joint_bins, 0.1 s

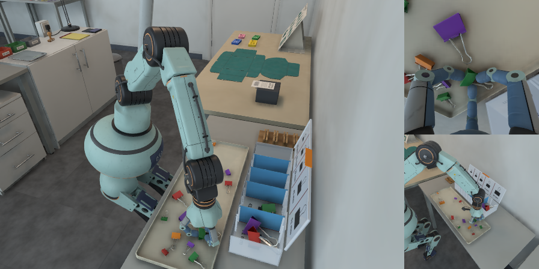R joints 49 36 92 12 45 -68, 336 -414 3, 0 0 -100, 98 20 0, 21, tips 0 -22 132, 14 9 130, -13 9 130. Torso joints 161. Base. Camera 443 -885 714, -19 79 -59, 97 23 0

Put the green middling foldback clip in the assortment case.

128 128 128 128 128 128 10 128 128 128 128 128 128 127 128 129 128 128 128 128
